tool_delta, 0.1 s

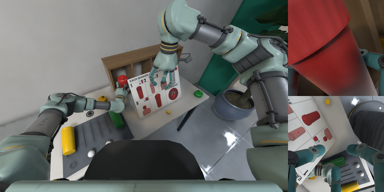R 85 300 351, -1 100 -1, -44 -1 -90, 44, tips 0 -30 146, 26 15 147, -26 15 146. L -170 524 596, -2 6 100, 100 -2 2, 42, tips 0 36 146, 20 -15 144, -23 -15 145. Base. Head 0 48. Camera 1445, 0 75 66, 100 0 0

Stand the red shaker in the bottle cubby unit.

R500500500500500500501t500500500i500500500m500500500 L494486532513500499485t500494499i499502499m502504499 B500500500 E501500
